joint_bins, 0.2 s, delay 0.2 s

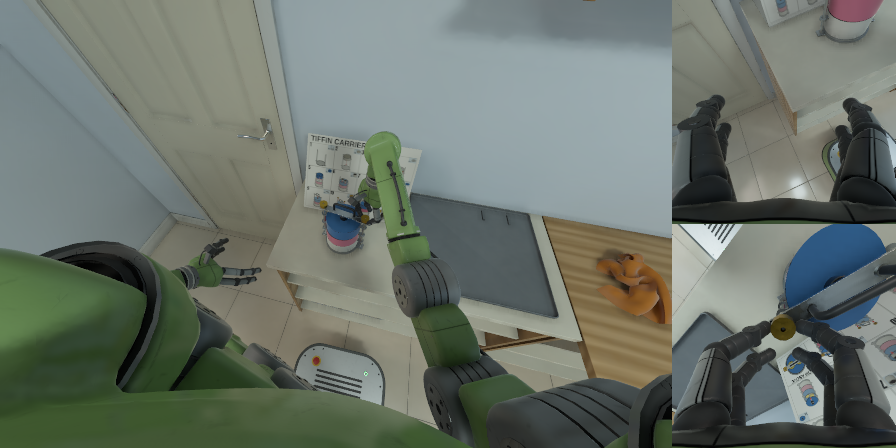R joints -23 13 65 36 60 -148 34, 545 3 189, 0 0 -100, 65 76 0, 25, tips 18 -21 147, 18 20 146, -18 17 146, -18 -18 146. L joints 73 -65 87 75 87 -118 33, 330 375 133, 69 -24 -68, -44 -89 -12, 126, tips 18 74 147, 18 -74 147, -18 -74 147, -18 74 147. Torso joints 755. Base. Camera 102 17 770, 55 12 -83, 21 -98 0

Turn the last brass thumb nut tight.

128 118 150 111 119 139 195 17 128 129 128 128 128 128 128 127 129 128 128 128 128 128 128 128 128 128 128 255 128 128 128 128 128 128 128 128 128 128 128 128 128 128 128 128
